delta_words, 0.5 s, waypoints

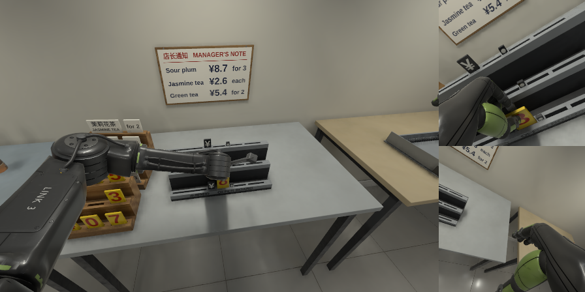R 390 130 247, 0 100 0, 15 0 99, 96, tips 15 -12 123, 21 106 124, 4 106 125, -13 107 122, -28 104 102. L 11 508 476, 12 98 14, 22 11 -97, 0, tips 15 -37 124, 16 -53 125, 7 -44 64, -10 -42 58, -22 -42 53. Base. Head 9 37. Camera 604, 0 61 79, 100 0 0

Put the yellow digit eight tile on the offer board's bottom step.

R right 0 L down 10 near 1t501496499i500503499m500500500r500500500l500500500 B500500500
